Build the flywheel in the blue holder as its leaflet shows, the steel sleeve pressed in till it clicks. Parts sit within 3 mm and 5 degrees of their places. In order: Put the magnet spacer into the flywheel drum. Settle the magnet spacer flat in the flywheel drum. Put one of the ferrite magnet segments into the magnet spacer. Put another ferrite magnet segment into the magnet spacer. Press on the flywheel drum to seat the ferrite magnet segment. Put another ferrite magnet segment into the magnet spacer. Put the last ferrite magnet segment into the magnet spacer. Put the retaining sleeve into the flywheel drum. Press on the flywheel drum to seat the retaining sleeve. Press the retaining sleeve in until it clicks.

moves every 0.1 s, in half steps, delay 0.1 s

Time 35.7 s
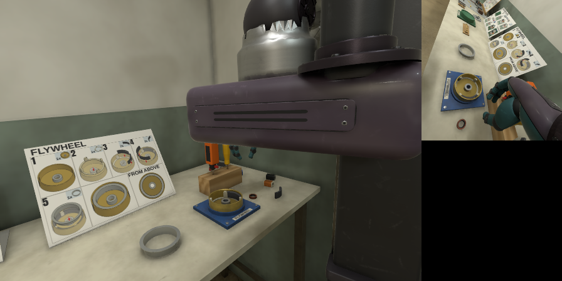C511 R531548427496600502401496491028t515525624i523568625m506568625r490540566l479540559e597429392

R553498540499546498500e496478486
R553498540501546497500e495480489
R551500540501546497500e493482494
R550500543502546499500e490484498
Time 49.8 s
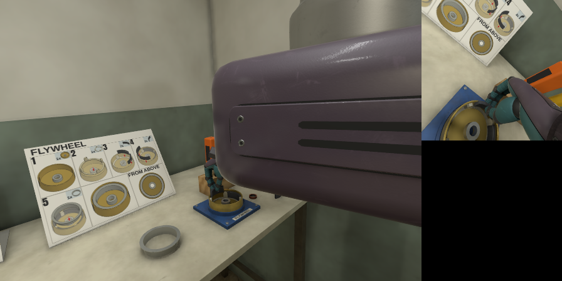C511 R501574419499600506430495571002t515538625i523555625m507553627r489543556l478542551e585462380

hold
R501502497t500512496m499493496
hold
hold
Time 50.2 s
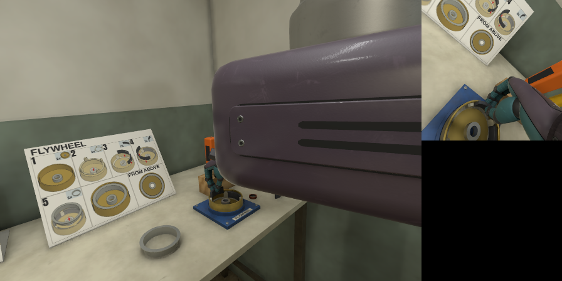C511 R501575419499600506430495571001t515538625i523555625m506553626r489543556l478542551e585464380

hold
hold
R501498497t500509497i500496498m500495498
R501496497t500503499i500499499m500498499
R499494498t500499500i500501500m500501500
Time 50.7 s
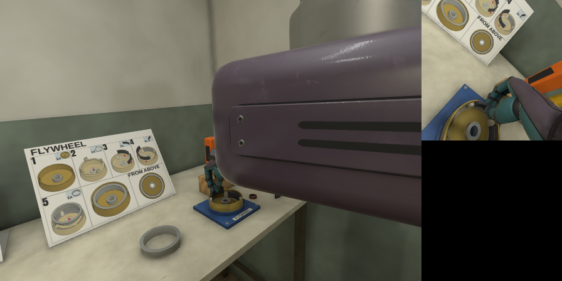C511 R501575419499600506430495571002t515537625i523555625m507553626r489543556l478542551e585464380

R499492498t500497500i500503500m500503500e501498497
Rt500495500i500505501m500505500e500496500
Rt500491499i500509500m500511499r500498504l501498502
Rt500494500i500507500m500509499r500499503l500499503
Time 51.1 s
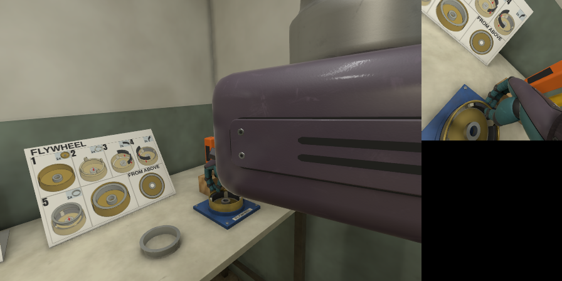C511 R501574420499600506430495571014t515532625i523561626m507559626r490542556l478541552e585463380

Rt500497500i500504500m500505500r500498507l501498506
Rm500501500r500499504
R501496497t500497500i500504500m500503500l500500503
R501480497r500500502l500500502
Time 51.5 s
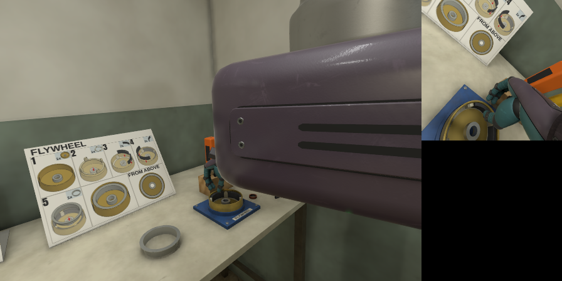C511 R501574419499600506430495571022t515528624i523565626m507565625r490540562l478539557e585463380

R511464500
R543458503499496498500r500500502e520444482
R580462508497494499500r500500502l501500501
R613474512496492500500
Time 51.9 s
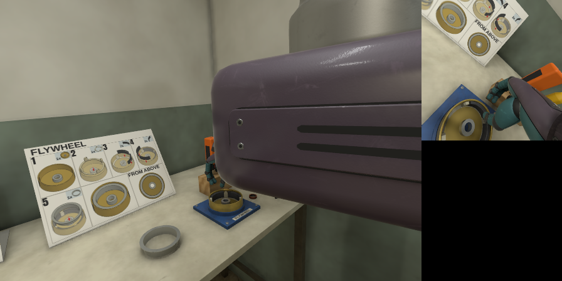C511 R507568420499600506429495570028t515526624i523568625m507568625r490540565l478539559e588455378

R629484514496490500500
R636494515496488500500
R636498513497488499500
R636500513496490500500
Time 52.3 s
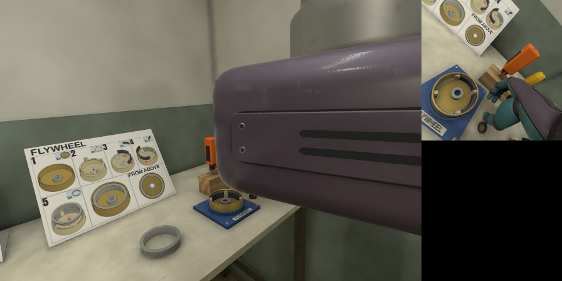C511 R530566423499600503424497565028t515525624i523568625m507568625r490540566l479539559e597447370

R634502514497490497500
R635510516497490497500
R625522514497490497500e521512484
R595536510497492499500e515526493
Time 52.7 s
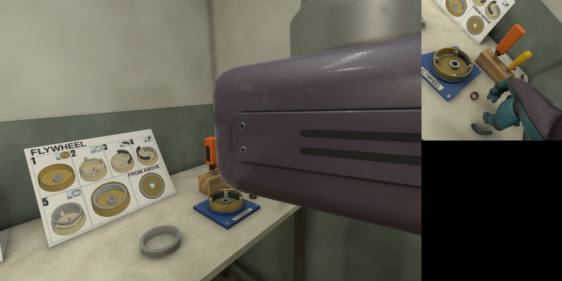C511 R551567426500600502421499561028t515525624i523568625m507568625r490540566l479539559e601446365

R557542505497494499500e506534504
R525532502
hold
hold
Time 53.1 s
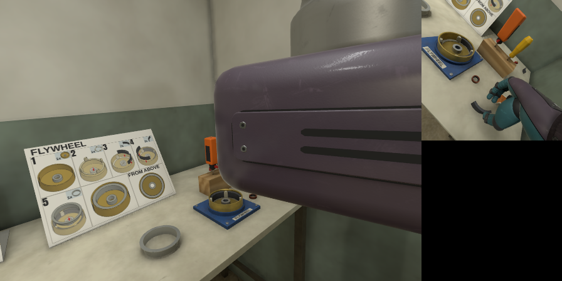C511 R562574427500600500419500558028t515525624i523568625m507568625r490540566l479539559e603451364

R499500498500500500500
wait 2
R499516498500498500500t500505500i500495500m500495500
R499534498
R499546498t500505500i500495500m500495500
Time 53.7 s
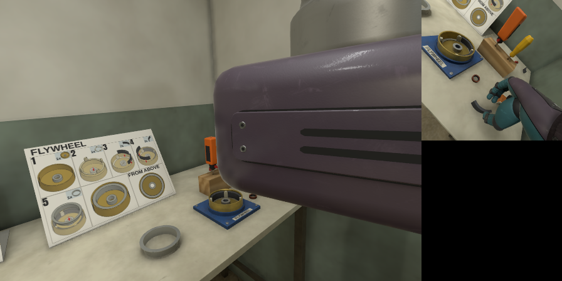C511 R562575427500600500418500558023t515528624i523566626m507565625r490540566l479539559e603454365

R500546500t500505500i500495500m500495500
R499536498t500504500i500495500m500495500
R499524498t500505500i500495500m500495500
R499512498t500505500i500494500m500494500
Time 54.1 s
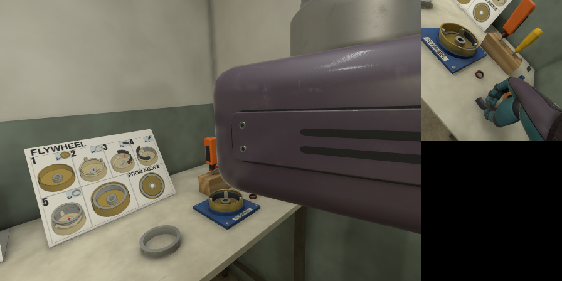C511 R562582427500600500418500557012t515533625i523560626m507560625r490540566l479539559e603459366

Rt500505500i500494500m500494500
Rt500503500i500494500m500497500
R501496497t500504499i500498499m499498499
R501482497t501509497i499497498m499497498r500500498l500500498
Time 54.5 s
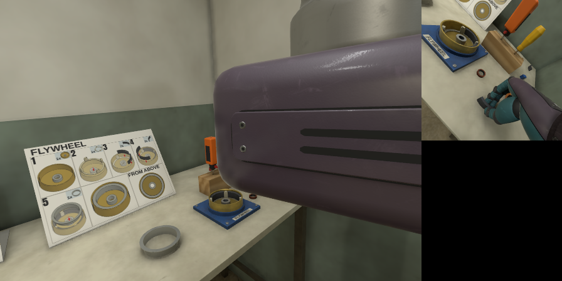C511 R562584427500600500418500557005t515535625i524555626m507555626r490540566l479539559e603461366

R498462496t501514495i499496498m499495497r500500497
R488434492500504500500i499495498m500494497l501500497
R472416482500508500500i499493498m500492497r500500497
R443420466500512500500r500500497l501501498
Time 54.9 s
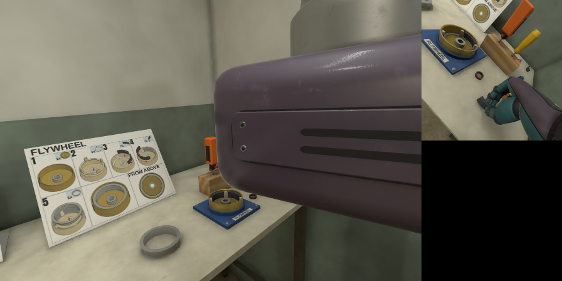C511 R561577426500600500419500558003t515538624i524556626m507556626r490540563l479539557e604452364

R419438451500514500500m499492496l500500498
R398464439500514500500r500501497l500500498
R391482435500516500500
R389494434500516500500r500501497l500501498
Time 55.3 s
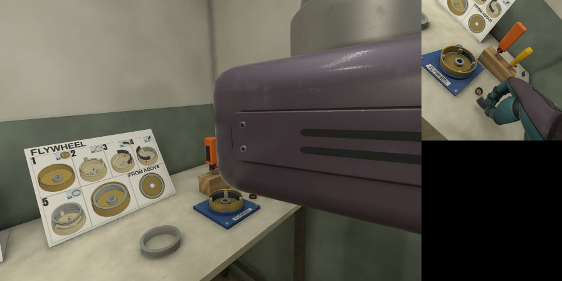C511 R549567419500600500423500564003t515537624i524555626m507555626r490540560l479540555e603444362

R389498434500516500500
R389502434501514502500e500548515
R393508434501514502500r500501499l500501498e499564518
R414514447500512500500e500572515
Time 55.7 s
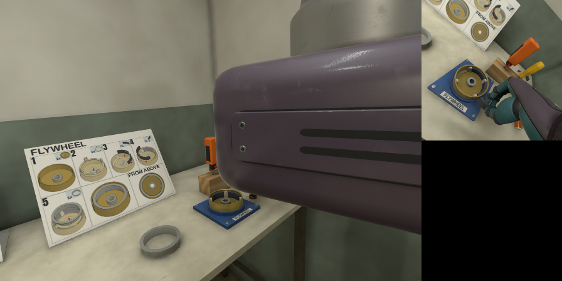C511 R530567408500600500430500571003t515537624i524555626m507555626r490541557l478541553e603448364

R441520463500510500500e496562515
R469516481r500501499e499542507
R487508491
hold
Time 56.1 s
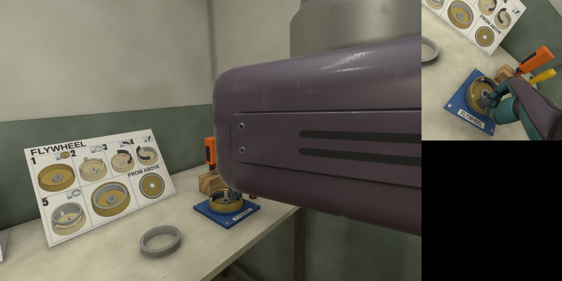C511 R518569401500600500435500576003t515537624i524555626m507555626r490542556l478541551e602459367

hold
hold
R499500498
R499502498501502502500
R497504499503506501500
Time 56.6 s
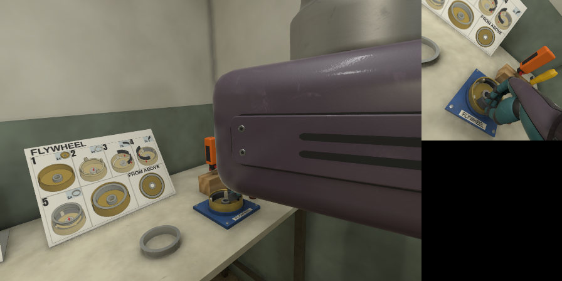C511 R517570400500600500435500576003t515537624i524555626m507555626r490543556l478541551e603460366

R497506499505508502500
R497506499505508502500
R499508498
R499508498
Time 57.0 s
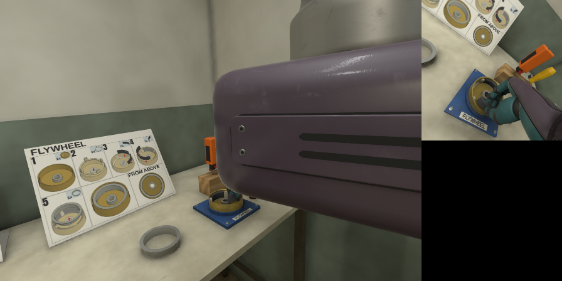C511 R517571401499600503438497579003t515537624i524555626m507555626r490543556l478541551e605466365

R499510498
R499512498
R499512498
R499510498
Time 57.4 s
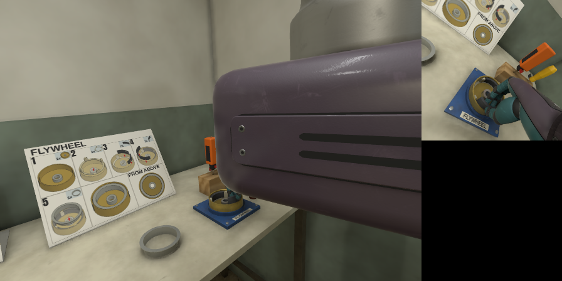C511 R517573401499600503438497579003t515537624i524555626m507555626r490543556l478541551e605468365

R499510498
R499508498
R499506498
R499502498
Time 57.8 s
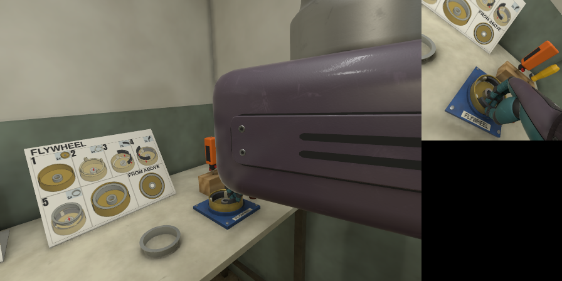C511 R517575401498600503438497579003t515537624i524555626m507555626r490543556l478541551e605469365

hold
hold
R499498498t501506499i499497499m500497499
R499496498t500499500i500499500m500499500
R499494498t500498500i500502500m500502500
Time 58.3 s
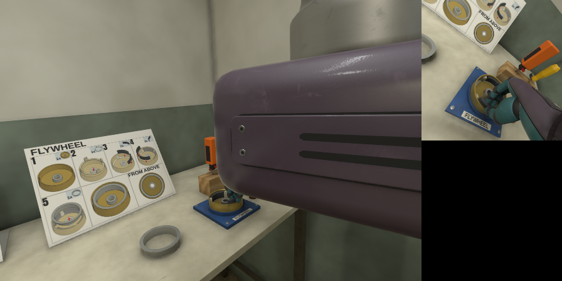C511 R517575401499600503438497579005t515536625i524555626m507555626r490543556l478541551e605469365

R499490498t500496500i500504500m500504500
R499476498t500491499i501514500m500511499r500499502l500499501
R499458498t500493499i500510499r500497503l501497503
R499428498t500496500m500506500r500498506l501498505e497426499
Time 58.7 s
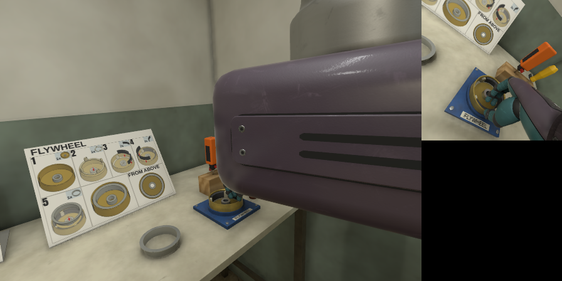C511 R517572400499600503438497579022t515528624i524565626m507564625r490541558l478540552e605466365

R499402498499500498500i499500500r500499504e492394497
R499382498t500501500r500500503e482368490
R499372498497500499500m499499500r500500502l500501503e470348483
R499368498r500500502e458334471
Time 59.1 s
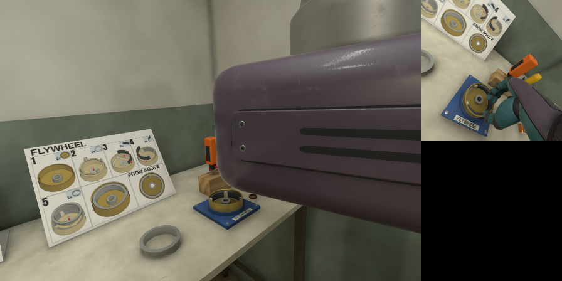C511 R517553401499600503438497579023t515528624i523566626m507566626r490540562l479539556e602445363

R498366496497500499500r500500502l500500503e445326457
R498368496497500499500r500500502e427322441
R497372497r500500502e410326427
R497392499497500499500e405352427
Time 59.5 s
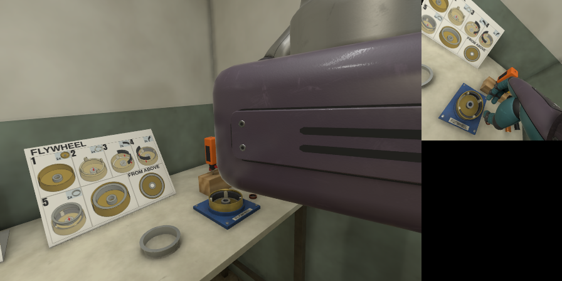C511 R517529401500600501439499579022t515528624i523565626m506565626r490540565l478539559e591414354

R497420497e415388438
R499454498e444436459
hold
hold
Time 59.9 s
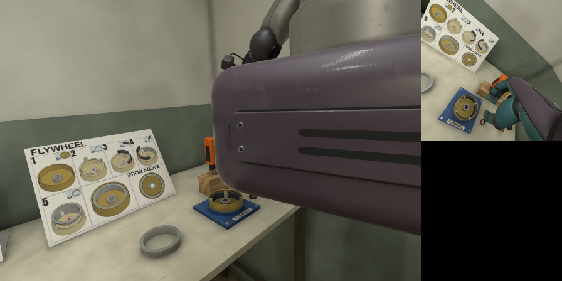C511 R516519400500600500438500579022t515528624i523565626m506565626r490540566l478539559e580399345

hold
hold
hold
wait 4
B503497500
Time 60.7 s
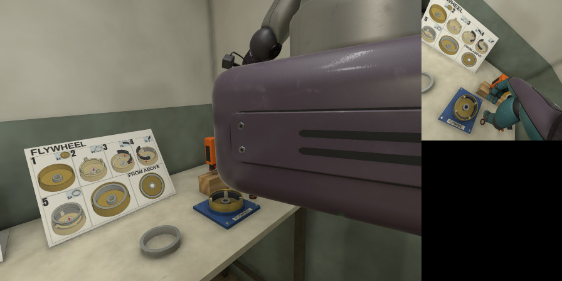C511 R517519400500600500438500579022t515528624i523565626m506565626r490540566l478539559e580399345

B511490500
R501502502 B522481500
R499504507 B532472500
B540465500
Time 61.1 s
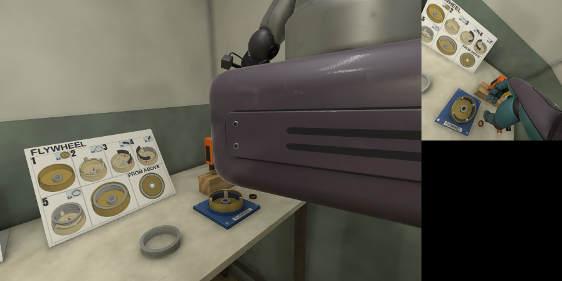C511 R516518405500600501438499579022t515528624i523565626m506565626r490540566l478539559e579399351

B544461500
B545460500
B542463500
B536468500
